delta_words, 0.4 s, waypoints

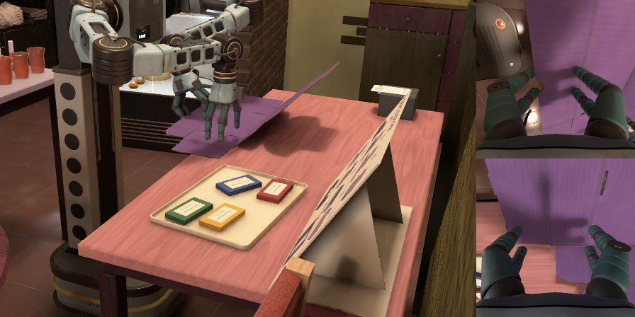R -23 540 1477, -1 100 0, 36 0 93, 97, tips 18 -57 131, 19 57 132, -19 57 131, -19 -57 131. L -109 579 1706, 33 94 -12, 87 -35 -35, 54, tips 19 35 131, 19 -35 131, -19 -35 131, -19 35 131. Base. Camera 1366, 1 39 92, 100 -3 0

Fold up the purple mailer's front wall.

R right 25 down 23 away 64 tipaway 0 open 2t500499500i500501500m500501500r500499500 L right 8 down 2 near 2 tipleft 1 open 1t500500500i500499500m500500500r500501500 B500500500
